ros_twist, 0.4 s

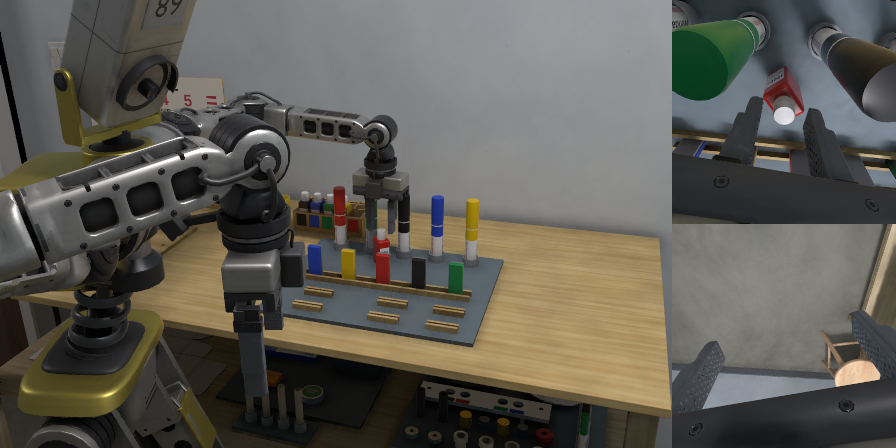R 301 -364 1127, 0 0 -100, 0 100 0, 110. L 418 447 920, 0 0 -100, 92 -39 0, 36. Base. Camera 423 -987 1524, -7 92 -38, 100 6 -4

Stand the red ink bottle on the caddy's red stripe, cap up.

right_twist: {linear: {x: 0.000, y: 0.000, z: 0.000}, angular: {x: 0.00, y: 0.00, z: 0.00}}
right_gripper: {position: 0.110}
left_twist: {linear: {x: 0.001, y: -0.001, z: -0.023}, angular: {x: 0.00, y: 0.00, z: 0.00}}
left_gripper: {position: 0.036}
cmd_vel: {linear: {x: 0.000, y: 0.000}, angular: {z: 0.000}}
